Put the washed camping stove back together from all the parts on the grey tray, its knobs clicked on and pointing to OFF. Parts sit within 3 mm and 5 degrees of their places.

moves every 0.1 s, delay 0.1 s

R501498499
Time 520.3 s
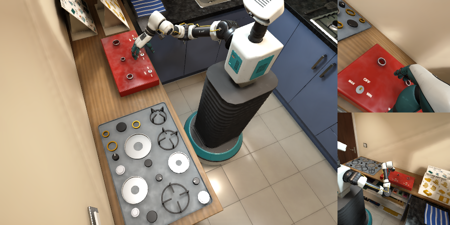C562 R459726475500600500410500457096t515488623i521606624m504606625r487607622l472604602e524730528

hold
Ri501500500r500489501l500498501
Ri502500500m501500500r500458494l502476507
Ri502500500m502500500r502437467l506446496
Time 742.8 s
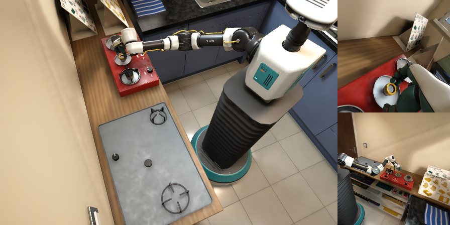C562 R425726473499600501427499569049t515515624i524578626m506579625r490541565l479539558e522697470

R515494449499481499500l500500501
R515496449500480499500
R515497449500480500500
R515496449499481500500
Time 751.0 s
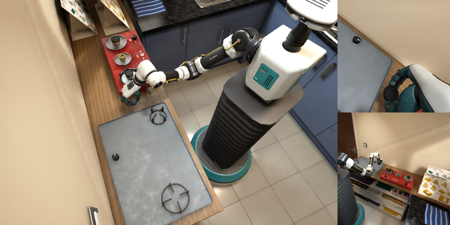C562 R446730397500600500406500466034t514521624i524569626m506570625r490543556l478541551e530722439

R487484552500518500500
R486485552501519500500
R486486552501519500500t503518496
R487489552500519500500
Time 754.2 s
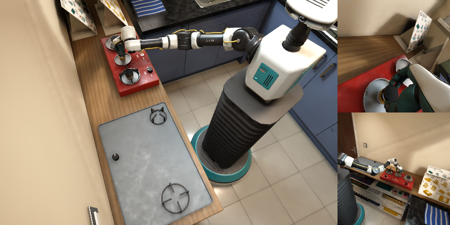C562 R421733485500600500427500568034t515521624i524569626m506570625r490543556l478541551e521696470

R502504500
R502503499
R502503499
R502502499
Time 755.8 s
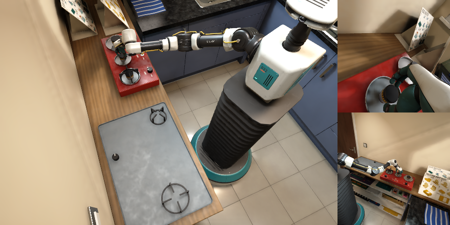C562 R421737485500600500427500568047t515515624i524577626m506577625r490542558l478541553e521698469

R502494500t500501500r500498504
R502486499r500499505l501499504
R503478494l500500502
R505473485l500500501
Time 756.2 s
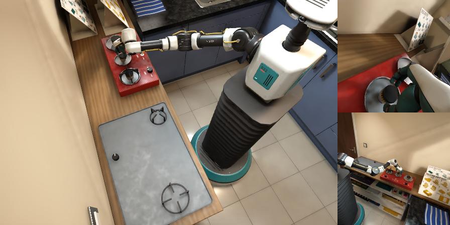C562 R421735485500600500427500568047t515516624i524577626m506578625r490540564l479539558e521697470

R507475477500499500500t500503500i499497500m500499500
R508482471t501509499i499494499m500496499r500500499l500500499
R507490472500498499500t500504500i500497500m500498500r500500501l501500500
R506494476t500499500i500501500r500500501
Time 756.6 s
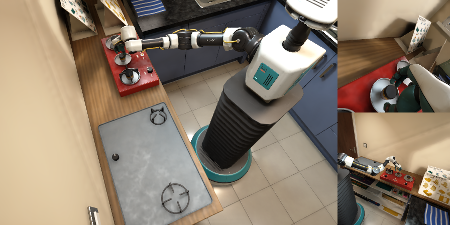C562 R423726477499600500426499567041t515519624i523574626m506576625r490540565l478539559e521696470

R504496484l500500501
R503498492
R502498498
hold
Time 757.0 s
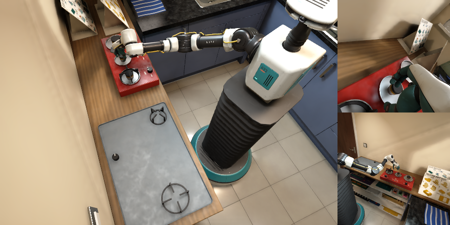C562 R424725470500600500425500566042t515518624i523575626m506575625r490540566l479539560e521698468

hold
hold
B501501501
B505505509
B512512524
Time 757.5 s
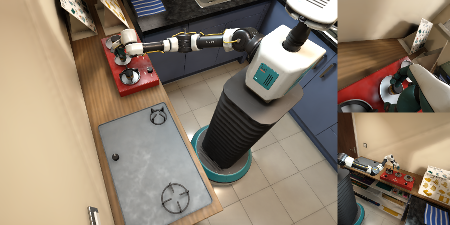C562 R424725469500600500425500566042t515518624i523575626m506575625r490540566l478539560e521698467

B521521541
B528529555
B533534564
B535537568
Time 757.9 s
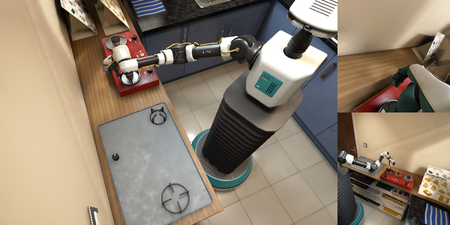C562 R415725430500600500417500556042t515518624i523575626m506575625r490540566l478539560e513698445

B534537567
B530533561
B526527552
B518518536
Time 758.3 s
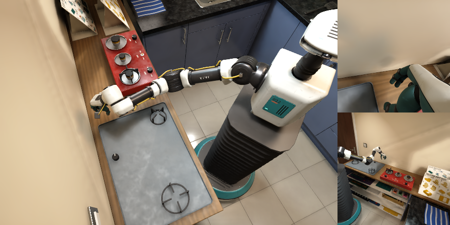C562 R412725369500600501408500539042t515518624i523575626m506575625r490540566l478539560e504698404

B509510519
hold
hold
hold
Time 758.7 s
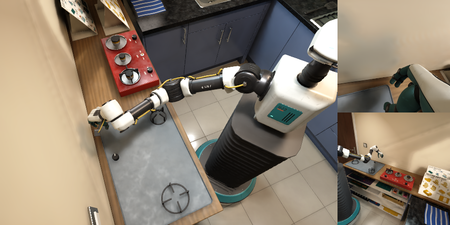C562 R412725356500600500406500534042t515518624i523575626m506575625r490540566l478539560e503697390

hold
hold
hold
hold
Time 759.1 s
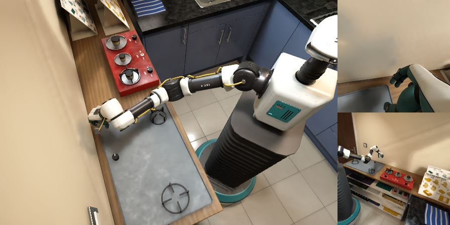C562 R413725356500600500406500534042t515518624i523575626m506575625r490540566l478539560e503698389

hold
R502499500
R506504492500499500500
R510511481500498500500
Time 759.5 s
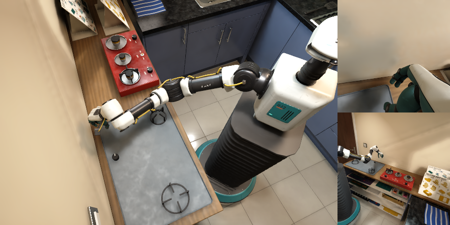C562 R413725355500600500406500534042t515518624i523575626m506575625r490540566l478539560e503698389

R515520469500497500500
R518527461500497500500
R519532458500496500500
R518533460500496500500
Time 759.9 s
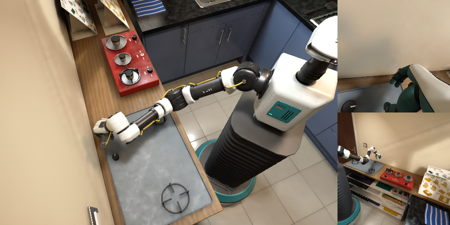C562 R419735342500600500405500530042t515518624i523575626m506575625r490540566l478539560e507706381

R516531466500497500500
R514528472500497501500
R510522482
R506516491
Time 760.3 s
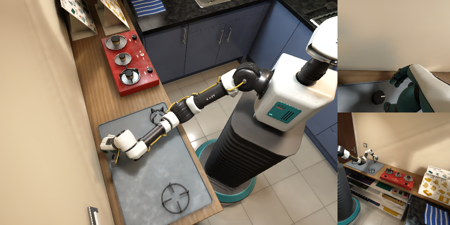C562 R425749328500600500403500525042t515518624i523575626m506575625r490540566l478539560e514714369

R503507497
R502501500
hold
hold
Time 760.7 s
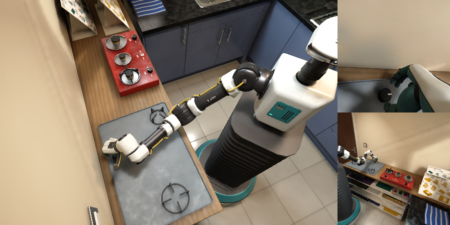C562 R425752327500600500403500525042t515518624i523575626m506575625r490540566l478539560e516716367

R501504500
R500510500
R501512500
R501511500
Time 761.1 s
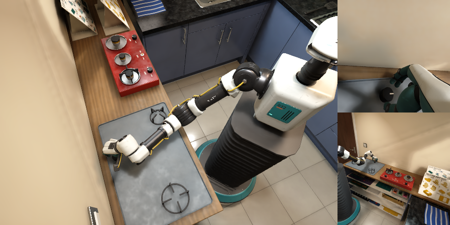C562 R425756327500600500403500525042t515518624i523575626m506575625r490540566l478539560e516716366

R502509500
R502505500
R502502501
hold
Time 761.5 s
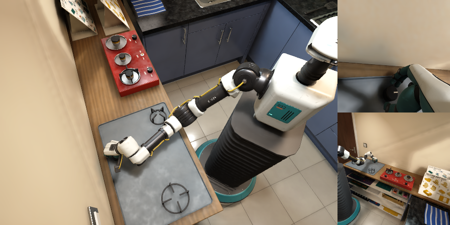C562 R425759326500600500403500525042t515518624i523575626m506575625r490540566l478539560e517717365

R501498500
Rt500505500i500495500m500495500
hold
Rt500505500i500494500m500495500
Rt500504500i500494500m500495500
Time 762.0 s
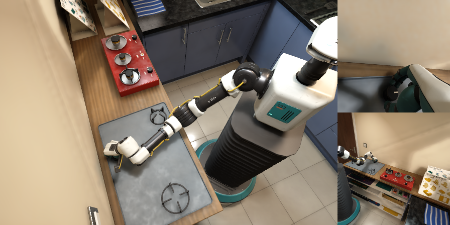C562 R425760326500600500403500525035t515522624i523572626m506572625r490540566l478539560e517717365

Rt500504500i500494500m500495500
Rt500501500i500497500m500495500
Rm500499500
Rt501509498i500496499m500498499r500500499l501500499
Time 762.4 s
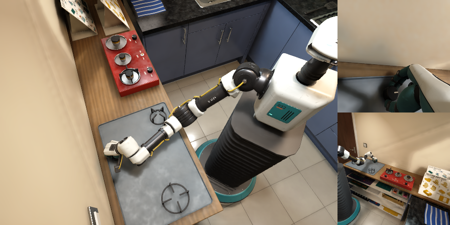C562 R425760326500600500403500525029t515523625i524567626m506567626r490540566l478539560e517717365

Rt501516496i499493498m500495498r500500497l501500497
Rt502519495i499491497m500493497
Rt502517496r500500497l501500497
Rt502517496i499490497m500492497r500500497l501500498
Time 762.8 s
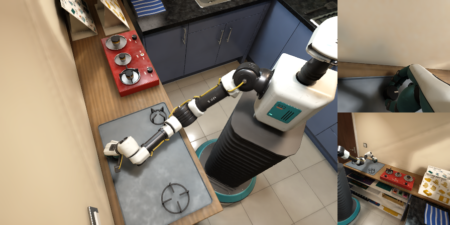C562 R425760326500600500403500525026t515526624i524566626m506567625r490540564l479539557e517717365

Rr500500497l500500498
Rr500500497l500500498
hold
R502496501500499500500r500501497l500501498
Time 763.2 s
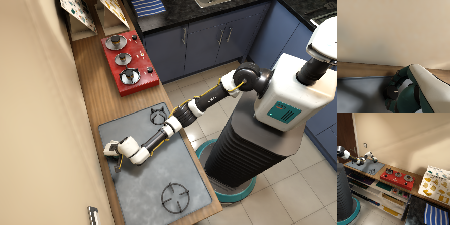C562 R425760326500600500403500525025t515526624i524566625m506566625r490540560l479539554e517717365

R502487501500498500500
R502478501500496500500
R502475502500491500500r499501498l500501498
R503479504500485500500
